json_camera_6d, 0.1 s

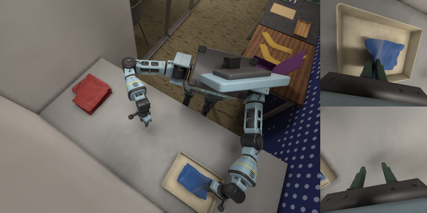R -112 115 1015, -5 59 81, -64 -64 43, 46. L 291 512 899, -40 37 84, -72 -69 -4, 10. Base. Camera 1907, 4 -43 -90
{"right": {"position": [-0.112, 0.115, 1.015], "rotation": [-0.767, 0.493, -0.410, -0.639, -0.640, 0.426], "gripper": 0.046}, "left": {"position": [0.291, 0.512, 0.899], "rotation": [-0.565, 0.617, -0.547, -0.721, -0.692, -0.036], "gripper": 0.010}, "base": [0.000, 0.000, 0.000]}

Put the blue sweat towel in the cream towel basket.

{"right": {"position": [-0.112, 0.115, 1.015], "rotation": [-0.767, 0.493, -0.411, -0.639, -0.640, 0.426], "gripper": 0.046}, "left": {"position": [0.294, 0.516, 0.903], "rotation": [-0.565, 0.618, -0.547, -0.719, -0.693, -0.041], "gripper": 0.008}, "base": [0.000, 0.000, 0.000]}
